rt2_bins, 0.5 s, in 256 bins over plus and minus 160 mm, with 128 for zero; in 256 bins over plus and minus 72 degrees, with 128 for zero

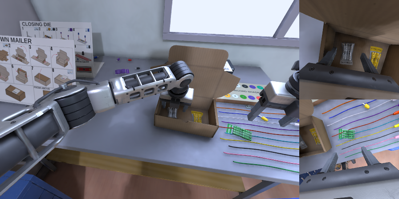R 390 -328 151, 13 -3 -99, -21 -98 0, 74. L 526 -82 50, 30 -6 -95, -21 -98 0, 74. Base. Head 2 43. Camera 123 4 466, 73 3 -68, 4 -100 0

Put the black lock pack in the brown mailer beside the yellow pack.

0 128 128 128 128 128 128 84 125 168 206 128 122 136 84 128 128 128 128 128
